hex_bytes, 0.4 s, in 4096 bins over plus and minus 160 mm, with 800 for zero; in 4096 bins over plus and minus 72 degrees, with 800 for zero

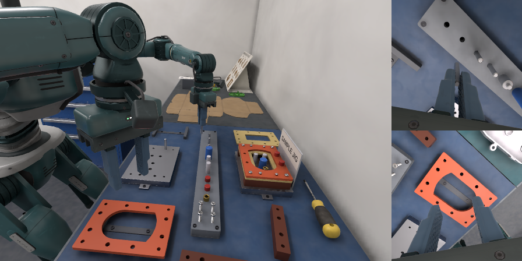R -100 214 273, 0 100 0, -66 0 -75, 40. L 35 301 706, 1 100 1, 43 0 -90, 7. Base. Camera 1202, 2 43 90, 100 -4 0

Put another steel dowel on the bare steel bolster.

800800800800800800A2B35F7C27E9800800800FFF800800800
